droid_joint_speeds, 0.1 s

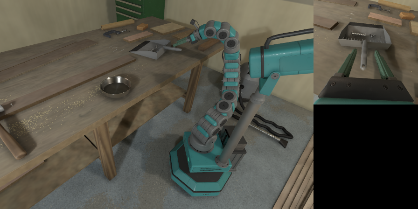R joints -31 -19 18 19 -88 35 -165, 237 -403 908, 72 -40 -56, -49 -87 0, 56. Torso joints 104. Camera 462 735 1363, -8 -75 -66, -100 5 6

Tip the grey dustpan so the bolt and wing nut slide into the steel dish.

[0.09, -0.03, 0.17, 0.04, -0.25, -0.01, 0.08, 0.30, 0.000]
